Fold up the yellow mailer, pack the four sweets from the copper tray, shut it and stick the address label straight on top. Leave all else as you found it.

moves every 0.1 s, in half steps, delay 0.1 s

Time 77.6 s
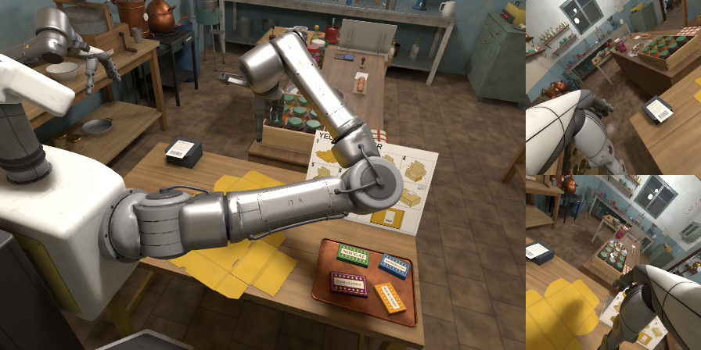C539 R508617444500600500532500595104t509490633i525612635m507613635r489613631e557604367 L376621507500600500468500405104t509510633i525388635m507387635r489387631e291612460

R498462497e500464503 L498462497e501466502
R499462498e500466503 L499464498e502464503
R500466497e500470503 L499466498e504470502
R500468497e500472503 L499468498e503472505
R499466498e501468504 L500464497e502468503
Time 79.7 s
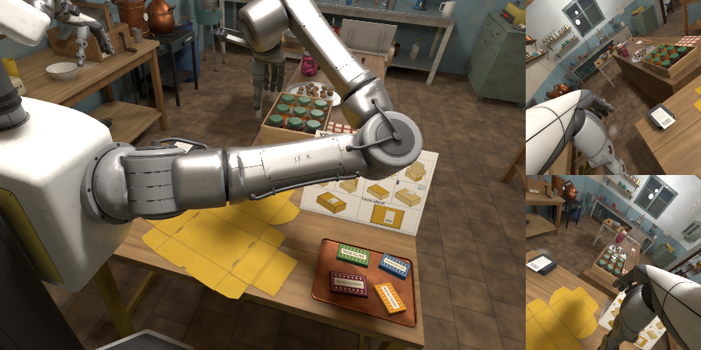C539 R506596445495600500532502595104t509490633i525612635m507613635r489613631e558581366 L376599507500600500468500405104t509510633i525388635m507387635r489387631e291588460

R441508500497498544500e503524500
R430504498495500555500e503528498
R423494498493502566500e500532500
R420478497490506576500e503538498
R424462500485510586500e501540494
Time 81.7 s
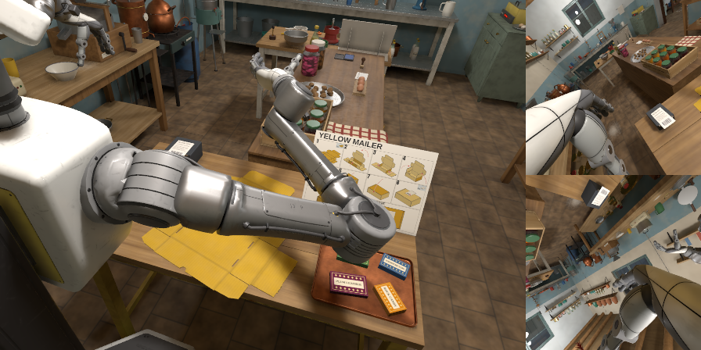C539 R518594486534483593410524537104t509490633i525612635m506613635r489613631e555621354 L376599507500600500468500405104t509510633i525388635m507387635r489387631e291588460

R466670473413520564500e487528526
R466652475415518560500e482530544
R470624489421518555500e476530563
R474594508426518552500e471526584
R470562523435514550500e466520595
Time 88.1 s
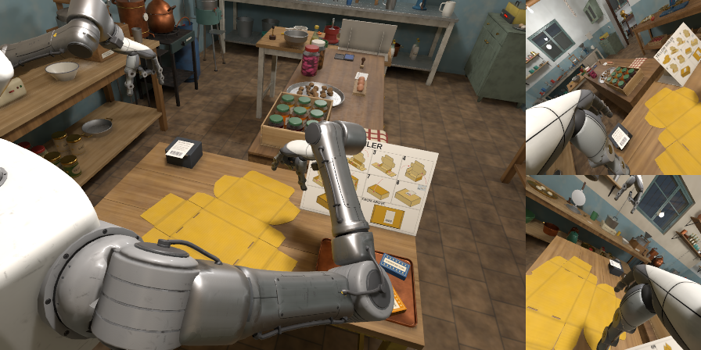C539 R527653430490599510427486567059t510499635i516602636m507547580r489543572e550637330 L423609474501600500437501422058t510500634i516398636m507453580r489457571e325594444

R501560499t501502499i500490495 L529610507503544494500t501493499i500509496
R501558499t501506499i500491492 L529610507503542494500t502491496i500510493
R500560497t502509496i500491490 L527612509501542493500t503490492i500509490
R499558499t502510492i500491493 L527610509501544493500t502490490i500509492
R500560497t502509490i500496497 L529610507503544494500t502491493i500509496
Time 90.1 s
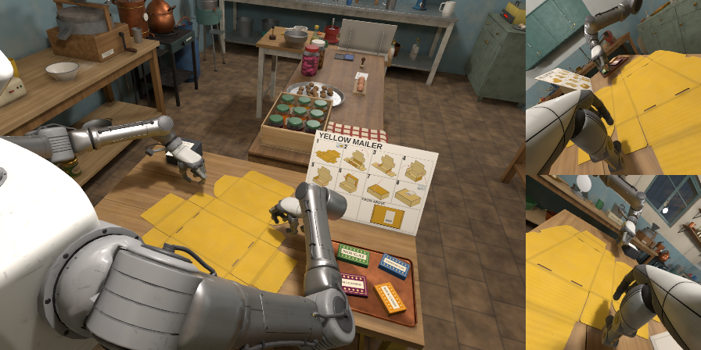C539 R528705431490599510428486567019t516526622i517576623m507547580r489543571e537656326 L448706483513599495409514538020t516474622i517424624m507453580r489457571e357641441

hold
L501494496
hold
hold
R499502499 L499502499
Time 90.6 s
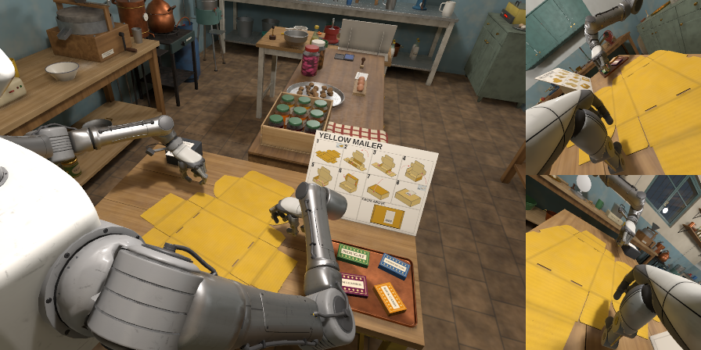C539 R528706432490599510428486567021t515525622i517576624m507547580r489543571e537656326 L448706483513599495409514538021t515475622i517423624m507453580r489457571e357640441

R499524499 L500524497
R497546500 L501546496
R497558500 L501558496
R496558499 L501558496
R496546499 L501546496
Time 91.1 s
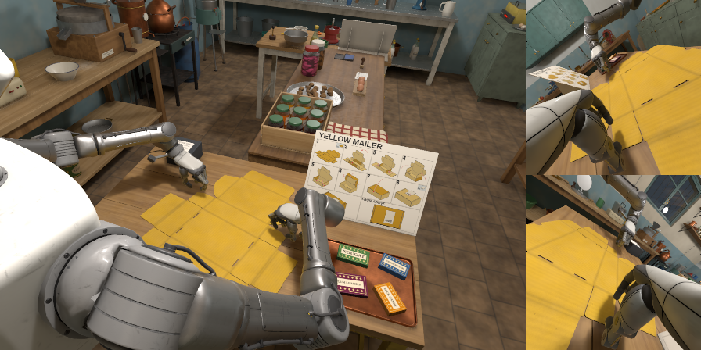C539 R527715432489599510428486567021t515525622i517576624m507547580r489543571e534658328 L449715483513599494409514538021t515475622i517423624m507453580r489457571e361644439

R496530499 L501530496
R499512499 L498512496
L498506496
R499504499
hold
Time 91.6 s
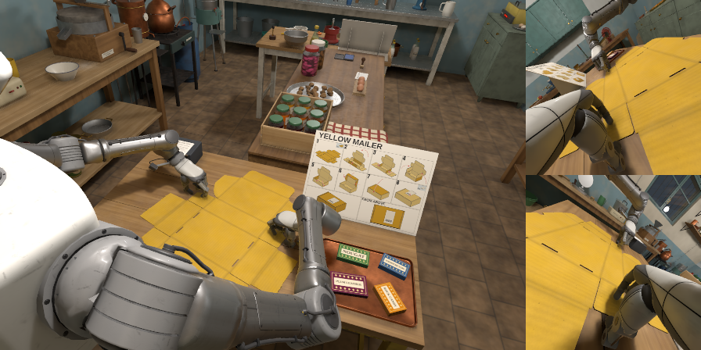C539 R527721432490599510427486567020t516526621i517576624m507547580r489543571e532660329 L449722483513599495409514538020t516475621i517423624m507453580r489457571e365647438

Rt500498502 L501504496
R492502503 L507500493
R485498508 L512498490t500501502
R486500506 L511498491
R492500503 L507498493
R494496500501500501500 L503496494500500497500
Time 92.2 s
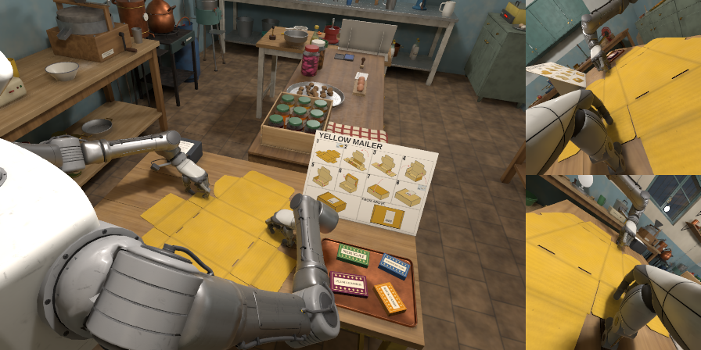C539 R525721433490599509427486567022t515523622i517576624m507547580r489543571e531660330 L451721482513599495409514538022t515476622i517423624m507453580r489457571e365647438

R496490499504500504500 L501490496497500494500
R499478499507500510500t500503500 L501478496495500490500t500498500
R499464499512500514500 L501464496494500483500
R492456500516500515500t501504499 L504456493492500479500t501496499
R486452503518500519500t501505499 L509452490489500476500t501495499
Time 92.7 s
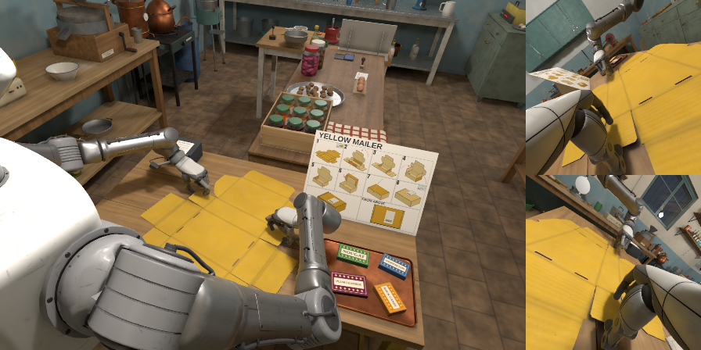C539 R525717434484598514428479567024t515521623i517576624m507547580r489543571e532660328 L451717482520598492410521538024t515479623i517423624m507453580r489457571e363647437

R482454508519500523500t501507499 L516452485488500472500t501494499
R478460512522500523500 L522458482487500469500t501493499e507508495
R472466515524500525500t502509499 L526468481487500469500t502491499
R467474518522500526500t502510499 L529476478486500471500
R465486520519500523500 L532486475486502474500t501493500
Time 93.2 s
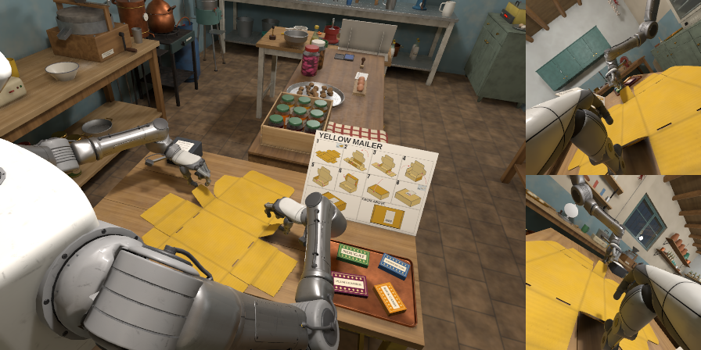C539 R520704437466589532435453560023t515523622i517576624m507547580r489543571e531662325 L456704478543588483418547534023t515477622i517423624m507453580r489457571e360649436

R467494518518500519500 L530492476488502475500
R468496517515500516500t500498502 L529496478491500478500t500501502
R469500515512500514500t499495502 L530500476492500482500t499504502
R464506518507500510500t499493502 L533506473495500490500t499506502
R460512523t499494502 L537514472t499507502
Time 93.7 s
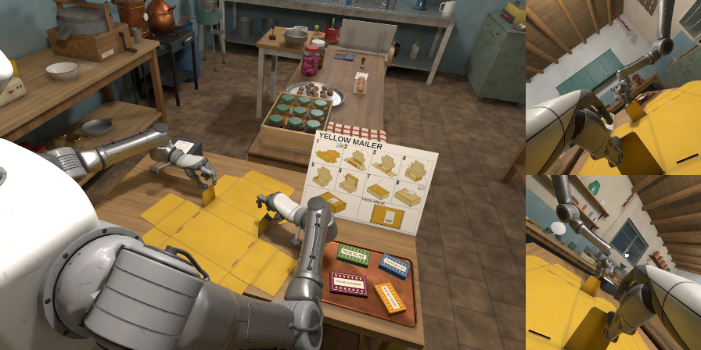C539 R512701442453577544444436552013t517532621i517576624m507547580r489543571e524667328 L464701473560576475430565530013t517467621i517423624m507453580r489457571e366654432

R454522526t499496501 L545522468t499505501
R450534527t499497501 L548534466
R456550524 L543550469t500503500
R467550518498500496500 L532550477503498503500e547504497
R494498503487500485500t500499500 L507496495509500519500
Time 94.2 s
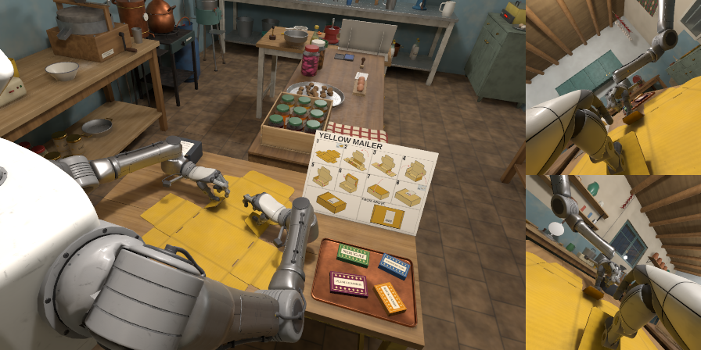C539 R499709450451574545446433551021t515524623i517576624m507547580r489543571e515668336 L476710465562574474432567529022t515476623i517423624m507453580r489457571e376658428

R519436488475500471500t500499499 L481436512516500536500
R521416462470498464500t500500499 L458416505519502542500t500499500
R513432436472494466500t500501499 L436430484519506539500
R506458411478490474500 L415458468515510531500t500498500
R500486388484486482500t500501500 L399486453511514521500
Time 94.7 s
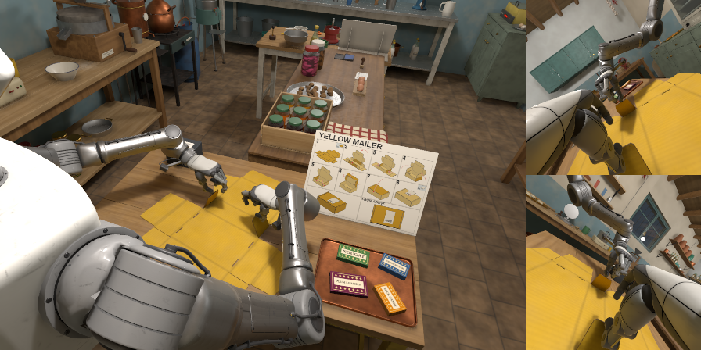C539 R502699443471592527431461561022t515524622i517576624m507547580r489543571e527664329 L469699465536592484416540538022t515477623i517423624m507453580r489457571e360648437

R495502376490482488500 L390500445508516515500e409476492
R495504373491482489500 L386504441506518514500e410472488
R495506370488482489500 L386506441506518514500
R495508373488482489500 L387508442506518514500
R488524380491484492500 L396524442505516513500
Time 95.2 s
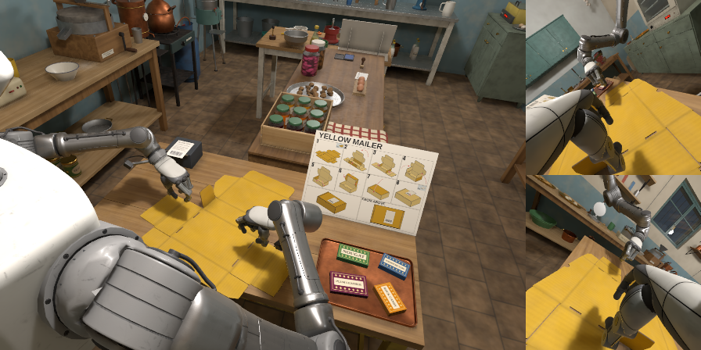C539 R502698410483598513418479553021t515524622i517576624m507547580r489543571e536663305 L439698451519598490418522553021t515475623i517423624m507453580r489457571e333639434

R479552393491488495500 L413550438503512508500
R474570416494492497500 L435568440500508506500
R472576442 L460574449
R476566461 L479566461
R482548475 L488548472
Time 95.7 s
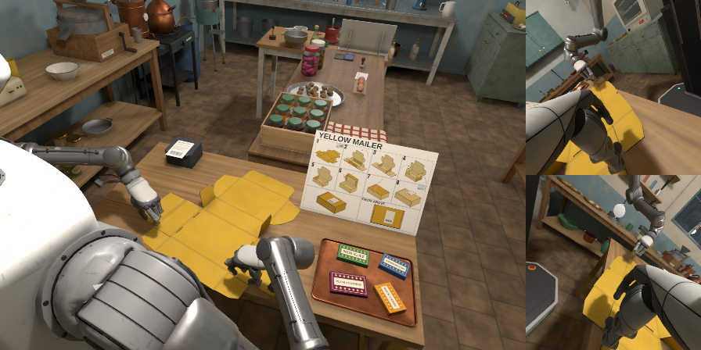C539 R496712384488599507413486547021t515524622i517576624m507547580r489543571e534664285 L417712435511599491422514561021t515475623i517423624m507453580r489457571e318640425

R489526485 L491526483
R494510492 L494510492
hold
hold
L501498499
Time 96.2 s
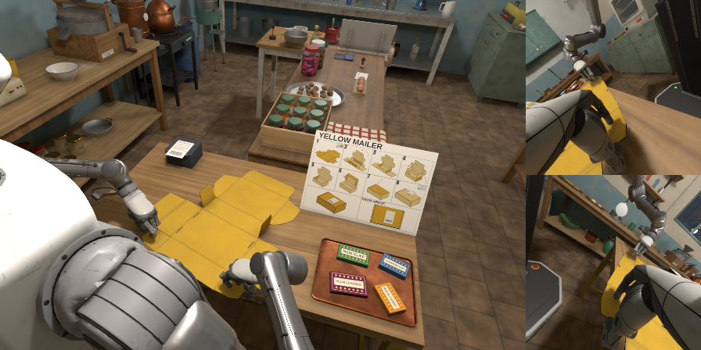C539 R494719380487599507413486546021t515524622i517576624m507547580r489543571e531666282 L415720431511599491422514561021t515475623i517423624m507453580r489457571e317643421

R500502500 L501502499
R500510500 L501510499
R496512502 L506510497
R489506506 L512504492
R488500508 L512502490
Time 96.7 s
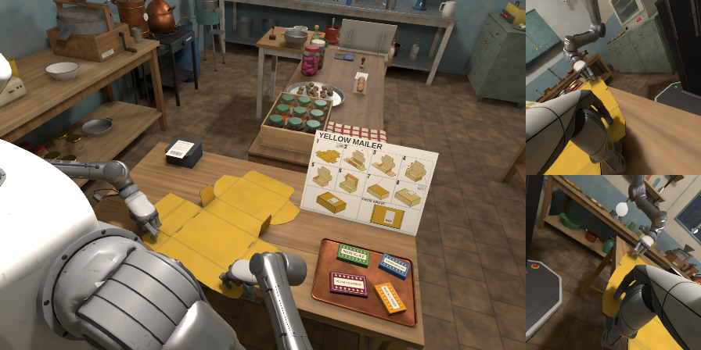C539 R493721381487599507413485546021t515524622i517576624m507547580r489543571e531667282 L416721431511599491422514561021t515475622i517423624m507453580r489457571e318644421

R493498505 L508502494
R496496502 L505498494t500499500
R497492500501500501500t500503500 L504494496498500496500
R497482500505500507500 L503484497495500493500t501497500
R497470500508500512500t501504499 L501472499491500489500t501495499
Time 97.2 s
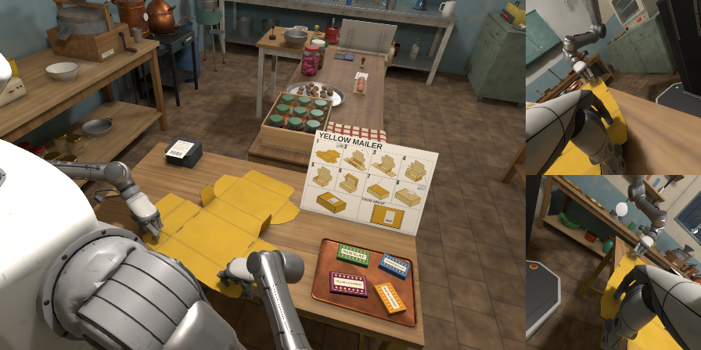C539 R492720382486599507413485546024t515522623i517576624m507547580r489543571e530667284 L418720430512599490422516560025t515479623i517423624m507453580r489457571e319645421

R494462500509500517500t501505499 L504462496488500483500
R492456503511500521500t501506499 L508454491485500481500t501494499
R486454506514498526500t501507499 L514452488482502478500t501493499
R479456511514498529500 L519456485481502474500t501492499
R476462514514500529500t501507499 L525462482479500473500t501491499e508518491
